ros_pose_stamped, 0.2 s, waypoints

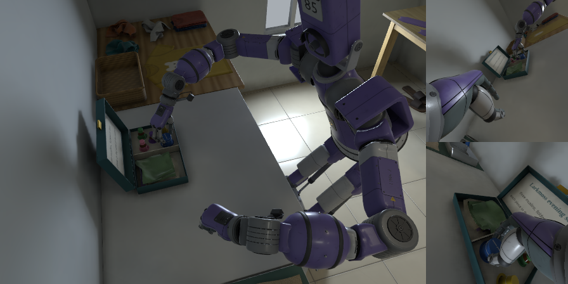R 620 -227 63, 0 0 -100, 79 61 0, 35, tips 15 20 124, 24 70 126, 6 70 126, -10 42 56. L 555 289 188, 15 -21 -97, -55 79 -26, 13, tips 15 -27 124, 15 -67 126, 6 -44 74, -10 -40 66. Base. Camera 640 713 971, -15 -68 -72, -96 27 -5
right_pose: {position: {x: 0.6196, y: -0.2265, z: 0.0633}, orientation: {x: 0.442, y: 0.897, z: -0.001, w: 0.000}}
right_gripper: {position: 0.0350}
right_thumb: {thumb_x: 0.0153, thumb_y: 0.0201, thumb_z: 0.1243}
right_index: {index_x: 0.0237, index_y: 0.0699, index_z: 0.1255}
right_middle: {middle_x: 0.0059, middle_y: 0.0702, middle_z: 0.1257}
right_ring: {ring_x: -0.0101, ring_y: 0.0425, ring_z: 0.0556}
left_pose: {position: {x: 0.5548, y: 0.2891, z: 0.1884}, orientation: {x: -0.297, y: 0.946, z: -0.125, w: 0.039}}
left_gripper: {position: 0.0134}
left_thumb: {thumb_x: 0.0149, thumb_y: -0.0267, thumb_z: 0.1245}
left_index: {index_x: 0.0154, index_y: -0.0667, index_z: 0.1257}
left_middle: {middle_x: 0.0064, middle_y: -0.0436, middle_z: 0.0743}
left_ring: {ring_x: -0.0098, ring_y: -0.0404, ring_z: 0.0661}
base: {forward: 0.0000, left: 0.0000, turn_left: 0.000}

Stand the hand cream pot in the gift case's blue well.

right_pose: {position: {x: 0.6197, y: -0.2265, z: 0.0613}, orientation: {x: 0.442, y: 0.897, z: 0.000, w: 0.001}}
right_gripper: {position: 0.0204}
right_thumb: {thumb_x: 0.0161, thumb_y: 0.0347, thumb_z: 0.1209}
right_index: {index_x: 0.0229, index_y: 0.0622, index_z: 0.1243}
right_middle: {middle_x: 0.0058, middle_y: 0.0615, middle_z: 0.1232}
right_ring: {ring_x: -0.0101, ring_y: 0.0425, ring_z: 0.0555}
left_pose: {position: {x: 0.5546, y: 0.2891, z: 0.1885}, orientation: {x: -0.297, y: 0.946, z: -0.125, w: 0.039}}
left_gripper: {position: 0.0136}
left_thumb: {thumb_x: 0.0151, thumb_y: -0.0265, thumb_z: 0.1238}
left_index: {index_x: 0.0149, index_y: -0.0674, index_z: 0.1257}
left_middle: {middle_x: 0.0063, middle_y: -0.0435, middle_z: 0.0735}
left_ring: {ring_x: -0.0098, ring_y: -0.0396, ring_z: 0.0657}
base: {forward: -0.0001, left: 0.0000, turn_left: 0.000}
